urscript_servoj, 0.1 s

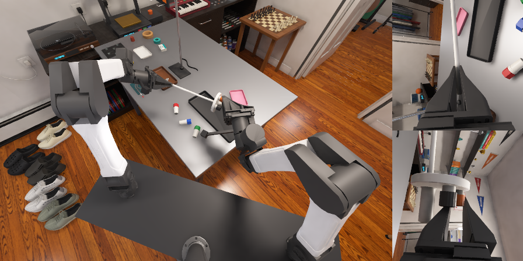R joints 44 27 134 -82 111 82, 446 49 227, 90 39 19, -20 0 98, 19. L joints -21 22 101 28 32 55, 492 292 195, 55 -70 -46, -55 11 -83, 7. Camera 19 21 691, 49 16 -86, 31 -95 0
servoj([0.7727, 0.4651, 2.3436, -1.4374, 1.9334, 1.4236]) # right
rq_move(191) # right
servoj([-0.3720, 0.3792, 1.7631, 0.4854, 0.5502, 0.9551]) # left
rq_move(231) # left

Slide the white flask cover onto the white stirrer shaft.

servoj([0.7727, 0.4659, 2.3436, -1.4389, 1.9419, 1.4256]) # right
rq_move(207) # right
servoj([-0.3694, 0.3792, 1.7633, 0.4801, 0.5502, 0.9599]) # left
rq_move(248) # left
